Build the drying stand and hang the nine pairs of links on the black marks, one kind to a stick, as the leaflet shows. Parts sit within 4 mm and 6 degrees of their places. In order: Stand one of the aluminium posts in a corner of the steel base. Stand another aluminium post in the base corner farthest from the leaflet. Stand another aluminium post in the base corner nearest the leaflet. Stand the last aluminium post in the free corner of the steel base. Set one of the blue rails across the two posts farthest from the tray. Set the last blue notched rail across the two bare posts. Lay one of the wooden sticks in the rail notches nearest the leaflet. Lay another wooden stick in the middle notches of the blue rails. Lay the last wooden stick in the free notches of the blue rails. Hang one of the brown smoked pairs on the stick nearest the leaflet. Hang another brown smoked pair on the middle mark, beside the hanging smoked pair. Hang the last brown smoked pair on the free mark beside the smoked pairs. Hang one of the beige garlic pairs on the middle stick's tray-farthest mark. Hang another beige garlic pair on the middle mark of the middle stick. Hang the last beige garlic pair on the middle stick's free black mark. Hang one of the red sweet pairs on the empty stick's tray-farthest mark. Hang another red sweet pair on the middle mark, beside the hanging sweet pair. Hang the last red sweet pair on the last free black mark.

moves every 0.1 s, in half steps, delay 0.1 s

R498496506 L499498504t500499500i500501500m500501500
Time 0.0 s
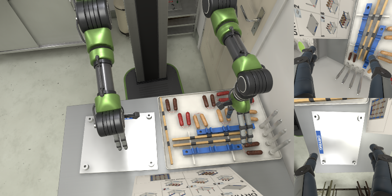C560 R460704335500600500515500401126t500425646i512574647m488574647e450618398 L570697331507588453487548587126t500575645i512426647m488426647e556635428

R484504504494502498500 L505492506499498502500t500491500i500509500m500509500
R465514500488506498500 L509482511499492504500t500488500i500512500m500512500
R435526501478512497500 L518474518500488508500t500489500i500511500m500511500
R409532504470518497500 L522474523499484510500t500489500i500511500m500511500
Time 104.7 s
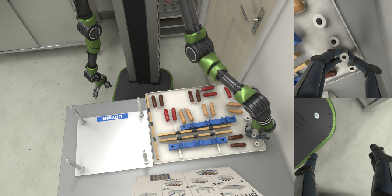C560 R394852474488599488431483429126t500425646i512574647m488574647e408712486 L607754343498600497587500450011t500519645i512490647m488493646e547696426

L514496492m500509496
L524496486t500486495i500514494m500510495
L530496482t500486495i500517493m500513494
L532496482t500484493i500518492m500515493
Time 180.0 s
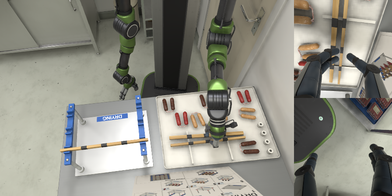C560 R448835456488599488431483430126t500425646i512574647m488574647e462695468 L555741336500600500509500400018t500518645i512483647m488483647e570693438

L492534502
L492546504
L494544502
L498536502
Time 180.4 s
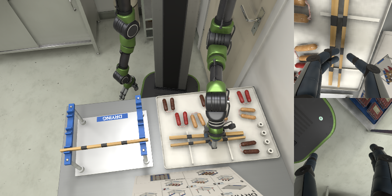C560 R448835456488599488431483430126t500425646i512574647m488574647e462695468 L554745336500600501509501400018t500518645i512483647m488483647e570694438

L500528502
L502520498
L502514496
L502508494
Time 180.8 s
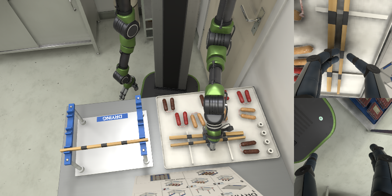C560 R448835456488599488431483430126t500425646i512574647m488574647e462695468 L554751336500600501509501400018t500518645i512483647m488483647e570694438

hold
L500500500
hold
hold
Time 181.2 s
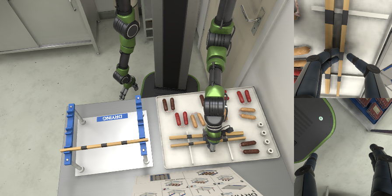C560 R448835456488599488431483430126t500425646i512574647m488574647e462695468 L554752335500600500509500400018t500518645i512483647m488483647e569693437

hold
Lt500496500i500504500m500505500
Lt500495500i500505500
Lt500495500i500505500m500506500
Lt500495500i500505500m500506500
Lt500495500i500505500m500506500
